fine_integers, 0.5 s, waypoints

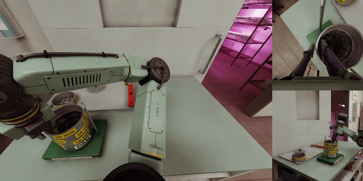R 413 286 176, 16 29 -94, 82 -57 -3, 20. Base. Head -3 40. Camera 241 -4 489, 76 -4 -64, -5 -100 0
41341,28601,17602,-25989,-13530,-4205,1966,0,0,0,-498,6986

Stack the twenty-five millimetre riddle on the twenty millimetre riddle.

41740,28574,19746,-25993,-13520,-4281,1957,-39,6,1,-518,6982
